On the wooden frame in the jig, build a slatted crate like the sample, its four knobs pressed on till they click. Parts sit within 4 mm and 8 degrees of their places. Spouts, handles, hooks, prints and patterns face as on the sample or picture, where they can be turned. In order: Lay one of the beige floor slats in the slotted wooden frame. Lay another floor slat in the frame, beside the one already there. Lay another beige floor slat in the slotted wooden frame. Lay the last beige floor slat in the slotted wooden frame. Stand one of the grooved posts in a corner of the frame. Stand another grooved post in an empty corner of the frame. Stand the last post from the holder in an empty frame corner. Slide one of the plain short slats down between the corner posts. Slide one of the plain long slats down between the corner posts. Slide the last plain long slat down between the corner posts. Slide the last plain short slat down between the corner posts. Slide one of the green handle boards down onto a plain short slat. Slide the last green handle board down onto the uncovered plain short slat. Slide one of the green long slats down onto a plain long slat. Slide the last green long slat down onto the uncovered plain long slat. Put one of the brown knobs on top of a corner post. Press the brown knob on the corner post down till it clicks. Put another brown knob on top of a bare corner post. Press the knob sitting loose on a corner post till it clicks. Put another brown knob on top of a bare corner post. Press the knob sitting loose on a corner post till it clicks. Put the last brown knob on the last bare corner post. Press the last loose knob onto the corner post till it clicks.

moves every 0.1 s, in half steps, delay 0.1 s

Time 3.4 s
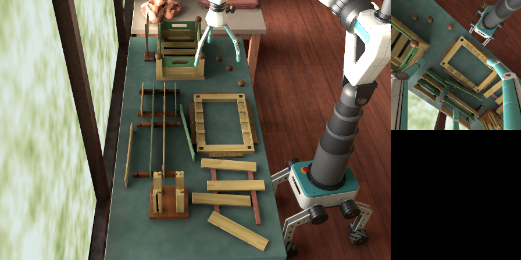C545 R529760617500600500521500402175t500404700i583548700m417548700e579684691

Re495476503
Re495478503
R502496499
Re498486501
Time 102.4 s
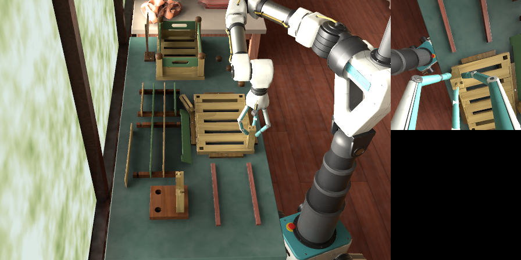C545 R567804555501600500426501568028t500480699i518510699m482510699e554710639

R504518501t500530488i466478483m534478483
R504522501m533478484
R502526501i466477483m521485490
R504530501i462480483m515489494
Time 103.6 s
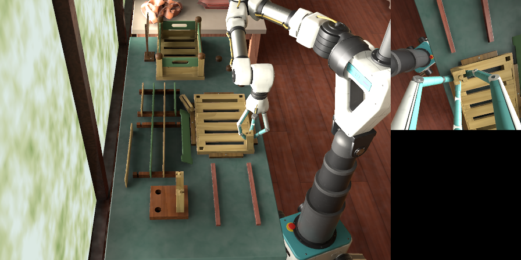C545 R567809555499600499426500568016t500490694i524509699m499507692e553712639

R505522506501500496500
R506522508496500499500
R509524513491500502500
R514524517488500505500
R517522522486500506500
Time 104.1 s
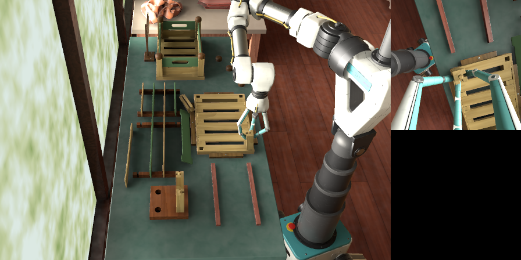C545 R567810555497600495426501568016t500490694i525508699m500507692e558713645

R517522522483500507500t500519493m516484492e576510567
R514522523484500506500e579504563
R511522518486500504500e569502554
R509520511491500502500e547502533
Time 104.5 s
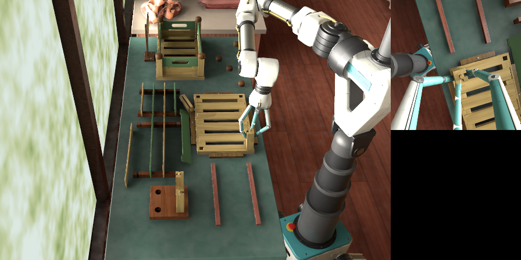C545 R568811558491598484426504567016t500490694i525508699m500506692e571714655

hold
R506514500
hold
hold
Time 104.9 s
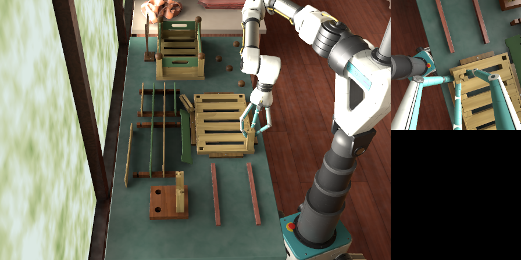C545 R568812559489597480426505567016t500490694i525508699m501506692e574714657

R506514500
R508516500
R510518501502498494500
R510520501
hold
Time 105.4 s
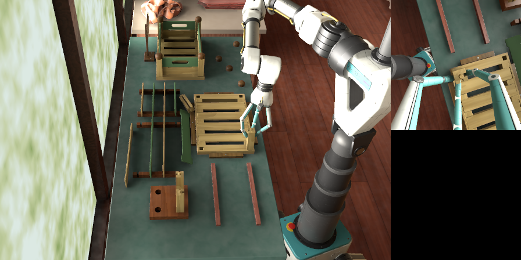C545 R568812559489597480426506567016t500490695i525508699m501506692e574714657

R508520500504500495500
hold
R506518500
hold
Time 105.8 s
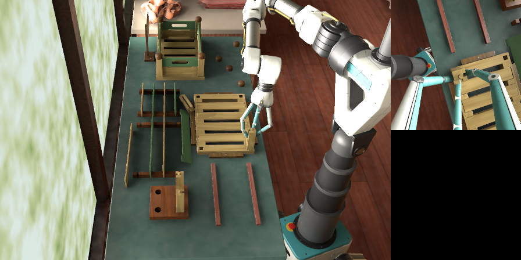C545 R569812559489597480426506567016t500490695i526507699m501506692e575714658

hold
R501512498t500515495i461483485m512488494
R497506497503500497500t500500501i477493493m496497501
R495502494t500482504i497504499m477508506
R495498494503500497500t500477504i505509500m470512507e489490495
R496496493506500495500t500477503i508512501m472512505
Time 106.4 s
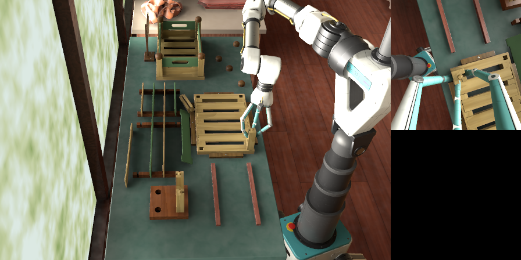C545 R568812559489597480426506567019t500484697i524506698m495506694e574714657

R497496491507500496500t500490501i509513502m487505501
R495496488509500497500t500498500i507512502m497501500
R494496486512500495500t500502500i507511502e459492469
R491494483512500493500i509510502
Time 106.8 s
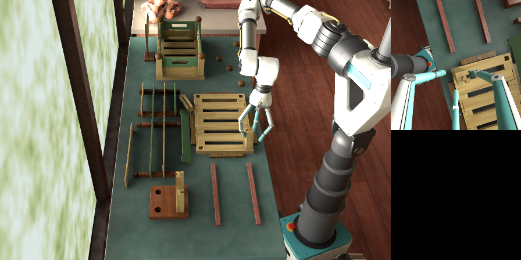C545 R568811558492598484426505568056t500464699i527516699m469517699e566710651

R493492481516500490500i502500500
R495484482517500491500i498495499
R496478484517500491500i496495499
R497476489517502493500i497497500
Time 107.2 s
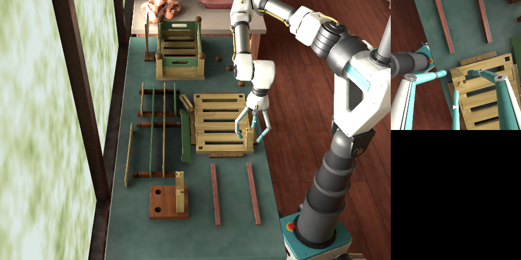C545 R566811556496600492427503568059t500465699i533521700m470517699e558708644

R498476493515502492500
R501482496
Ri500499500
hold
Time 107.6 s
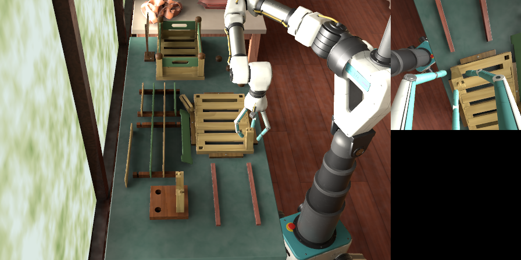C545 R566807555501600501427500569057t500465699i530518700m470517699e552705637

R504498499
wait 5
R504498499
hold
hold
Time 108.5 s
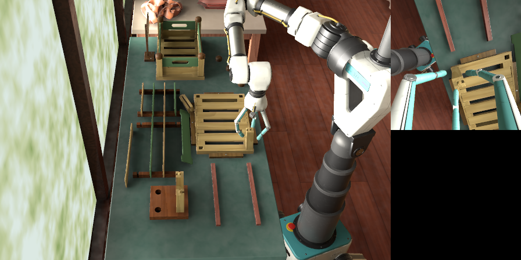C545 R566807555501600501427500569057t500465699i530517699m470517699e552705637

hold
R501484496502500499500e501484502
R499470496503500497500
R499458496
R501460498
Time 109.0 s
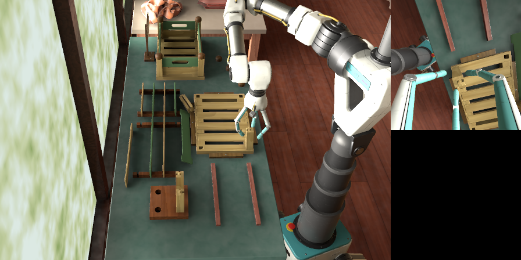C545 R566804555503600502427500568057t500465699i530517699m470517699e551702636

R502468501
R502482499
hold
hold
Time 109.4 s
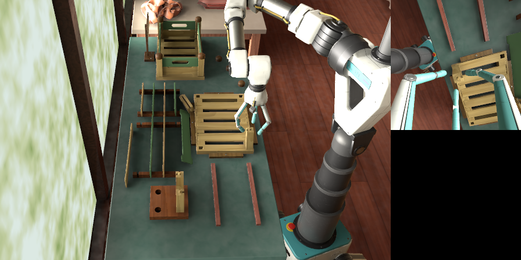C545 R566799555503600502427501569057t500465699i530517699m470517699e552701637

hold
hold
R501488498502500499500t500505500i495497500m504498500
R499480496t500511500i490495500m509495500
R495472496500500500500t500512500i490494500m510494500
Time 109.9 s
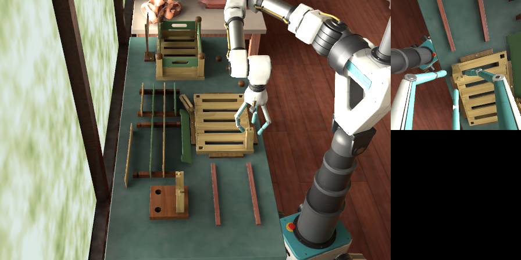C545 R566799555503600503427501569055t500466699i529517700m471517699e552701637

R492474500497500503500t500512500i490494500m510494500
R493488502t500505500i496497500m508495500
R497502503497500503500t500505500i496498500m504498500
R499508502t500501500i499500500m501500500
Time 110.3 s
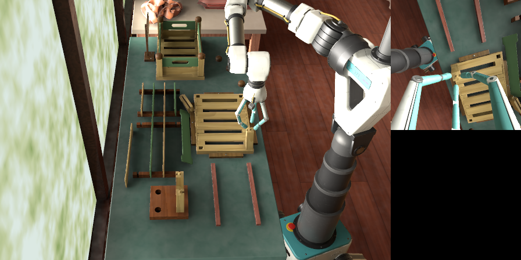C545 R564795555502600502427501569026t500481699i517510699m483510699e554700639

Rt500505498i493496498m504498498
Rt500501500i498499500m501499500
Rt500503499i497498499m503498499
Rt500505499i494497498m507496498
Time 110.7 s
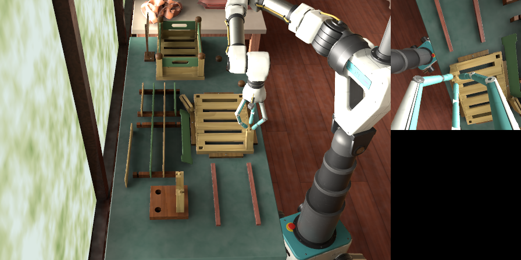C545 R564797556502600501427501568018t500484699i513507699m486508698e554701640

Rt500499501i501501501m500500501
R503500497t500502502i498499502m501500502
R503502497499500502500m500500502
R502504499t500505500i496498500m503498500
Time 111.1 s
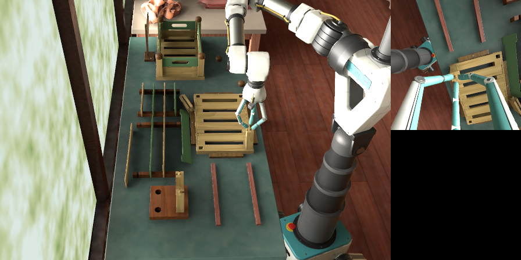C545 R564797556502600501427501568015t500486700i512507699m488507699e554701639

Rt500506499i495497499m504497500
Rt500506499i495497499m504498500
Rt500505500i496497500m504498500
R503500497t500504500i496498500m504498500
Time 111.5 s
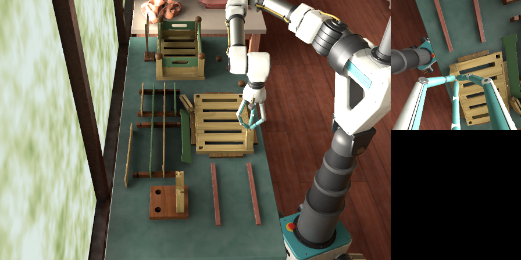C545 R564797556501600501427500568003t500493699i506504699m492504699e554701640

Rt500504500i496498500m504498500
R505504497t500503499i497498499m503498499
R504508499t500506498i493495497m506496497
R506512500m507496497
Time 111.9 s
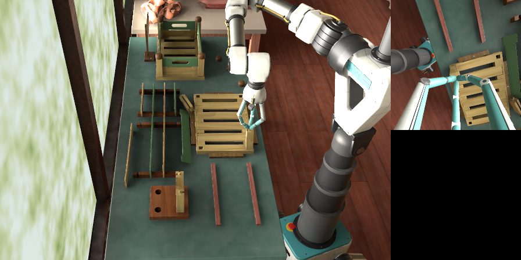C545 R564798556501600501427500568000t500495700i505504700m494504700e554701639

R508512500
R508512500t500508497i490493495m510494496
R510514501
R510518501i490493496
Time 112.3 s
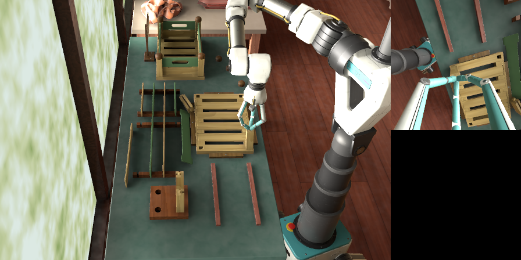C545 R565799555501600501427500568000t500497699i505504700m495504699e554702639

R510520501
R508522500
R506524502
R506526502
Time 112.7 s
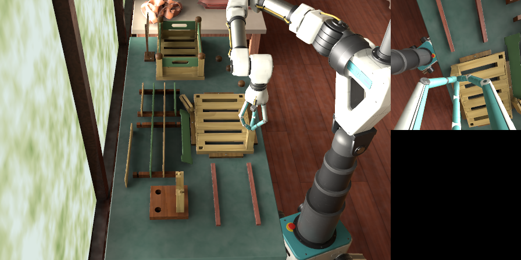C545 R566799555501600500427500568000t500497698i504505699m495505699e554702639

hold
hold
R501524502
hold
hold
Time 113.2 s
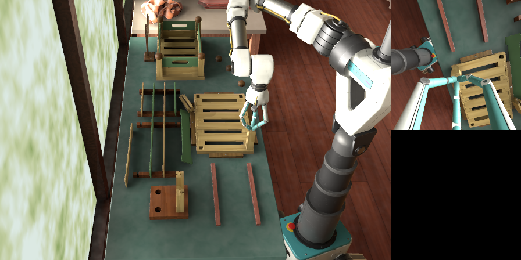C545 R566799555501600500427500568000t500497698i504505699m495505699e554702639

R500512500t500503500i493493497m507494498e501496502
R501498498502500499500t500493501i503499499m497499499e500496500
R501488496t500481501i514506500m486506500e501494502
R503478497t500478501i518509501m482509501e506492508
R503462497t500483501i516508501m484509501
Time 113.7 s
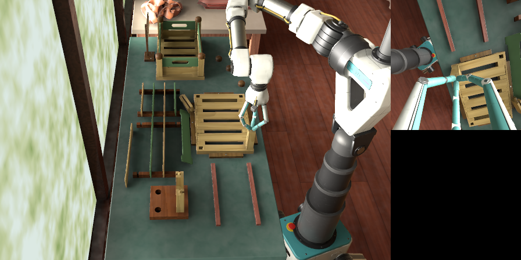C545 R566799555501600501427500568007t500489699i508505699m492505698e553701638

R504454499t500493500i507504500m493504500
R503462497t500499500
R502476499498500501500
hold
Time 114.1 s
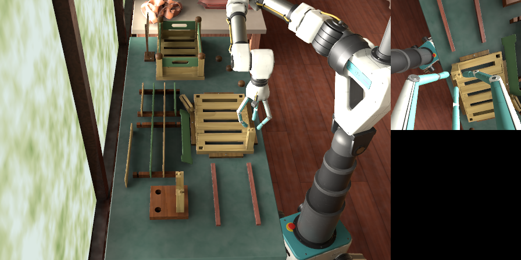C545 R566793555501600501427500568041t500473699i523513700m477514699e554699639

hold
R505498497500500500500
R503498497
hold
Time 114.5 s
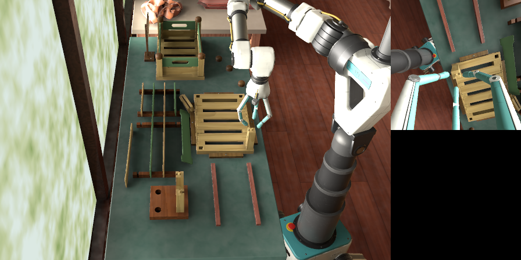C545 R566792555501600500427500568040t500474699i523514700m477514699e555699640

hold
Rt500487501i492495501m507496502
hold
Rt500488500i491495500m508495501
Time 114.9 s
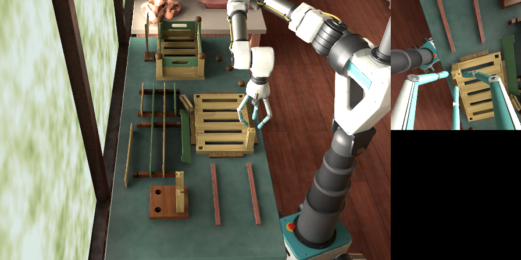C545 R566792555501600500427500568039t500463700i517510700m481511701e555699640

Rt500492499i492495499m509495499
hold
Rm505497499
hold
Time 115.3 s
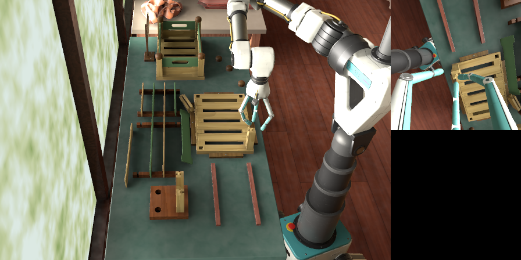C545 R566792555501600500427500568033t500456699i510506700m489506700e555699640

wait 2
R491498487500498500500
R477496472502492499500
R453496446502486499500
R433496424502478501500
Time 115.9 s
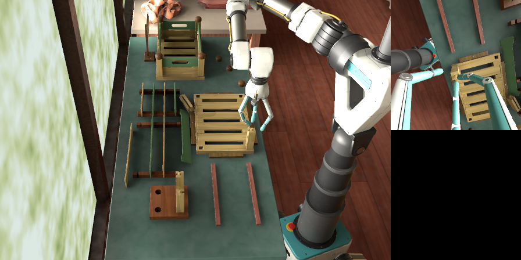C545 R564792553501600501426500567031t500455699i509505699m491506700e551698635

R414496403500472500500e445478413
R403494390499466502500e444480402
R395492383498464501500e449484399
R394492381498464501500e453494398
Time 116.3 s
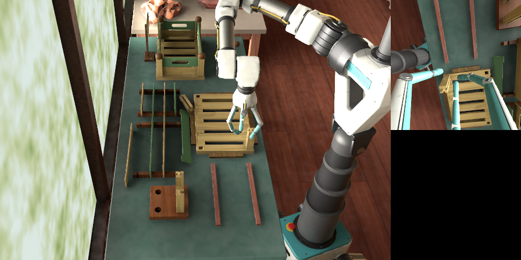C545 R549791537501600502416500554031t500455699i509505699m491506700e541694618

R394494381498464501500e458500396
R394494381498464501500e463504393
R394496381499464502500
R394494381499464502500
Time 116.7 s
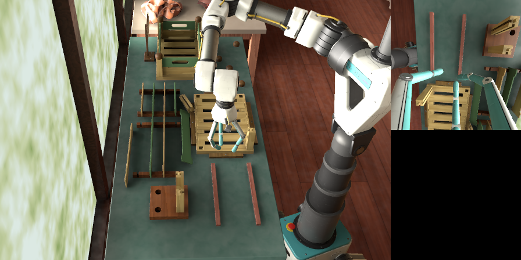C545 R533791520502600502407501537031t500455699i509505699m491506700e536694604

R394496381498464501500
R393498383498464501500
R396502386497466503500
R403506392497468503500
